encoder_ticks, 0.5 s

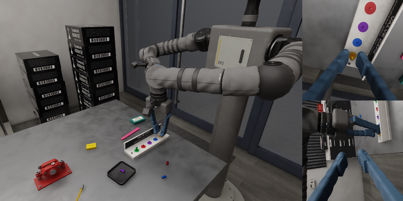R joints 49 65 -55 127 -88 41 -147, 465 -91 194, 27 87 -41, 14 -46 -88, 22. L joints 87 19 -97 84 -116 99 -126, 535 32 46, -10 -4 -99, 34 -94 0, 15. Camera 896 541 492, -47 -77 -43, -85 52 1
2604,2793,1425,3493,1051,2515,377,22,3035,2260,946,3003,726,3174,619,15

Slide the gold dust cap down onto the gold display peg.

2604,2793,1425,3492,1052,2515,376,22,3118,2348,983,3153,751,3257,645,37
